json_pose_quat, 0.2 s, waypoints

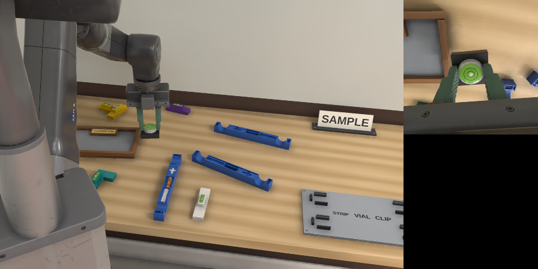R 421 -362 79, 0 -1 -100, -42 -91 0, 34. Camera -533 10 760, 71 -40 -57, -48 -88 2
{"arm": {"position": [0.421, -0.362, 0.079], "rotation": [0.002, 0.976, -0.216, 0.002], "gripper": 0.034}}

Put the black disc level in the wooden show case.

{"arm": {"position": [0.455, -0.314, 0.088], "rotation": [0.000, 0.972, -0.235, -0.001], "gripper": 0.025}}
